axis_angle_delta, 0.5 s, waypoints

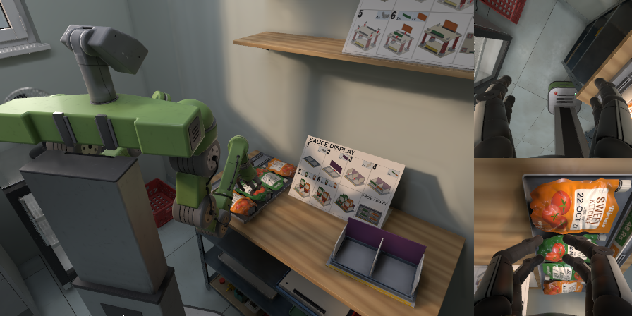R 439 -275 107, 19 -12 -98, 48 88 -2, 30, tips 18 -23 147, 18 23 146, -18 23 146, -18 -24 147. L 612 173 186, 0 0 -100, 0 -100 0, 126, tips 18 74 147, 18 -74 147, -18 -74 147, -18 74 147. Base. Camera -556 -487 931, 81 21 -54, 22 -97 -5

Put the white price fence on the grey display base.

right position: 7.7 15.5 -2.7; rotation: 0.40 -0.17 -0.90 1.6; gripper: 3.0; thumb: 0.0 0.1 0.0; index: 0.0 0.0 0.0; middle: 0.0 -0.1 0.0; ring: 0.0 0.2 0.0
left position: 0.0 0.0 0.0
base: 0.0 0.0 0.0
